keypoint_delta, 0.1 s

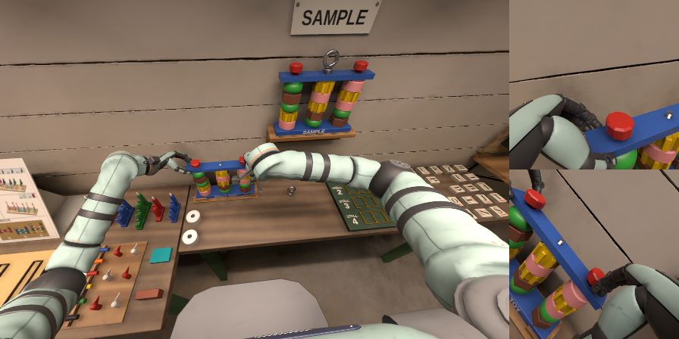R -16 440 390, -4 99 14, -26 -14 95, 68, tips 13 -2 105, 16 76 106, 3 81 106. L -238 454 425, 69 72 7, 10 0 -100, 31, tips 13 -17 104, 18 -61 105, 3 -61 105. Base. Head -6 46. Camera 633, 0 74 67, 100 0 0

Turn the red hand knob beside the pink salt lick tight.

R477500496503501496499500504t500501500i502502500m500500500 L499500500499501515502501485t500487497i499510498m501504499 B500500500
